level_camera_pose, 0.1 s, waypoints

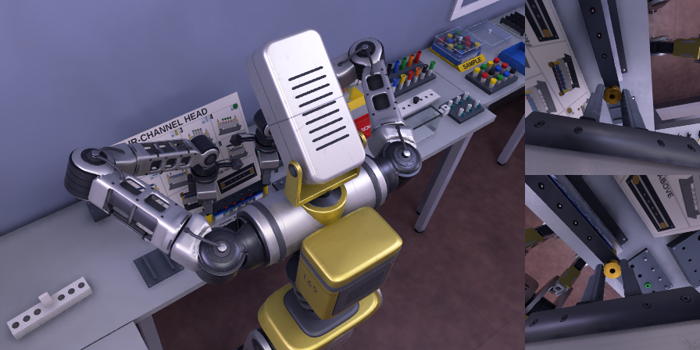R 41 1051 894, 0 100 0, -13 0 99, 25. L -115 1052 790, 0 100 0, 14 0 -99, 27. Base. Camera 1216, 2 76 65, 100 -3 0
R510763474500600500487500599025 L471763447500600500514500401027 B500500500

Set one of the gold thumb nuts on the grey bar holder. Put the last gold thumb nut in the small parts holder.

R512760474500600500496500600000 L471760445500600500504500400000
